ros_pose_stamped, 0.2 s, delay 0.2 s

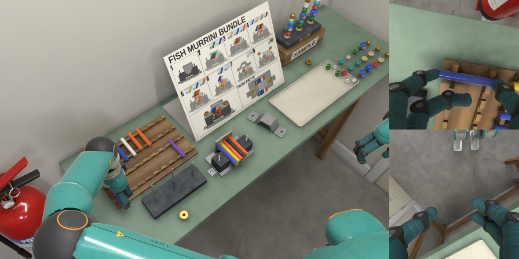R 362 -158 166, 0 0 -100, 0 100 0, 50, tips 0 -34 146, 12 33 147, -12 33 147. L 385 528 31, -2 -1 -100, 77 64 -2, 54, tips 0 64 145, 12 -29 147, -12 15 123. Base. Camera -33 358 933, 57 -6 -82, -11 -99 0
right_pose: {position: {x: 0.3619, y: -0.1583, z: 0.1657}, orientation: {x: 0.000, y: -1.000, z: 0.000, w: 0.000}}
right_gripper: {position: 0.0497}
right_thumb: {thumb_x: 0.0000, thumb_y: -0.0341, thumb_z: 0.1457}
right_index: {index_x: 0.0115, index_y: 0.0327, index_z: 0.1468}
right_middle: {middle_x: -0.0115, middle_y: 0.0327, middle_z: 0.1468}
left_pose: {position: {x: 0.3850, y: 0.5280, z: 0.0308}, orientation: {x: -0.425, y: -0.905, z: 0.008, w: 0.005}}
left_gripper: {position: 0.0541}
left_thumb: {thumb_x: 0.0000, thumb_y: 0.0644, thumb_z: 0.1452}
left_index: {index_x: 0.0115, index_y: -0.0286, index_z: 0.1468}
left_middle: {middle_x: -0.0115, middle_y: 0.0150, middle_z: 0.1229}
base: {forward: 0.0000, left: 0.0000, turn_left: 0.000}

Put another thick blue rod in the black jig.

right_pose: {position: {x: 0.3618, y: -0.1583, z: 0.1660}, orientation: {x: 0.000, y: -1.000, z: 0.000, w: 0.000}}
right_gripper: {position: 0.0501}
right_thumb: {thumb_x: 0.0000, thumb_y: -0.0339, thumb_z: 0.1457}
right_index: {index_x: 0.0115, index_y: 0.0331, index_z: 0.1469}
right_middle: {middle_x: -0.0115, middle_y: 0.0331, middle_z: 0.1469}
left_pose: {position: {x: 0.3848, y: 0.5277, z: 0.0366}, orientation: {x: -0.425, y: -0.905, z: 0.008, w: 0.005}}
left_gripper: {position: 0.0405}
left_thumb: {thumb_x: 0.0000, thumb_y: 0.0626, thumb_z: 0.1472}
left_index: {index_x: 0.0115, index_y: -0.0177, index_z: 0.1449}
